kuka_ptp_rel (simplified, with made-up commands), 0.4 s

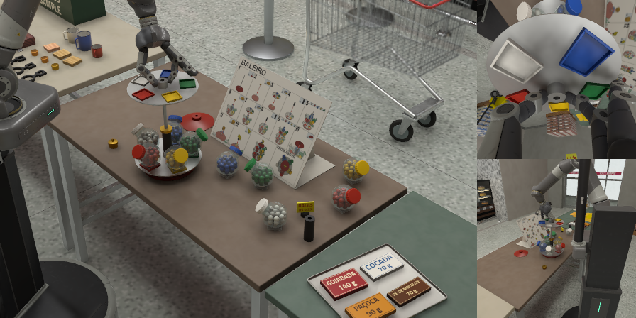R joints -50 25 15 104 -59 77 23, 406 383 354, 36 -31 -88, 75 66 8, 27, tips 0 -26 175, 30 106 172, 0 24 177, -30 107 171. Torso joints 891. Base. Camera 1481 -1408 1493, -33 75 -58, 92 40 -1

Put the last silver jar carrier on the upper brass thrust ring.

PTP_REL {A1 0.09, A2 1.40, A3 -0.11, A4 0.97, A5 0.02, A6 -2.53, A7 2.27}
GRIP(11.8)
